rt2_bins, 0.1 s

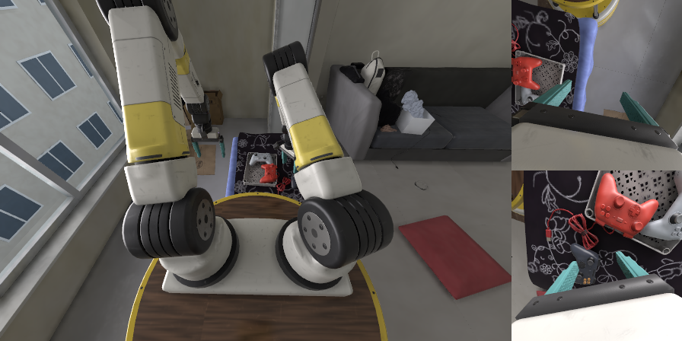R 615 -181 134, -2 -12 -99, 83 55 -8, 85. L 566 234 260, 0 0 -100, 0 100 0, 110. Camera -56 2 840, 67 1 -75, 2 -100 0

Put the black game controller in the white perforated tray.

0 125 113 125 132 127 108 51 128 128 128 128 128 128 0
